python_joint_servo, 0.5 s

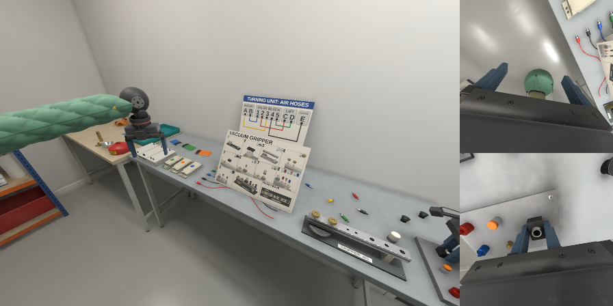R joints -51 49 64 120 71 -106 -57, 300 -774 32, 0 0 -100, 75 -66 0, 30. L joints 99 49 -86 107 -82 98 -121, 743 217 259, 0 0 -100, 0 -100 0, 110. Torso joints 637. Base. Camera 147 -18 572, 86 -14 -50, -16 -99 0
right.servo_j([-0.885, 0.847, 1.113, 2.099, 1.232, -1.856, -0.987])
right.gripper.move(0.030)
left.servo_j([1.720, 0.849, -1.507, 1.865, -1.427, 1.709, -2.112])
left.gripper.move(0.110)
torso.move(0.637)
base.move(0.000, 0.000, 0.000)

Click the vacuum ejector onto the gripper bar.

right.servo_j([-0.883, 0.853, 1.128, 2.102, 1.243, -1.872, -0.983])
right.gripper.move(0.000)
